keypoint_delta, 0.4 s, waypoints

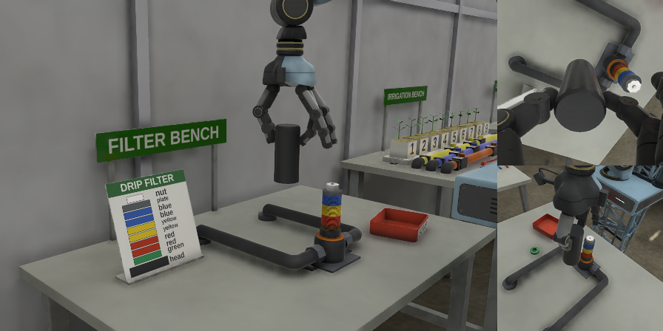R 91 174 1130, 0 100 0, 93 0 -37, 51, tips 0 -38 175, 30 95 176, 0 36 178, -30 97 176. Camera 448, 0 21 98, 100 -1 0

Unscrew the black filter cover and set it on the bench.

R448588530515499505480500501t500530489i500500500m500452479r500500500
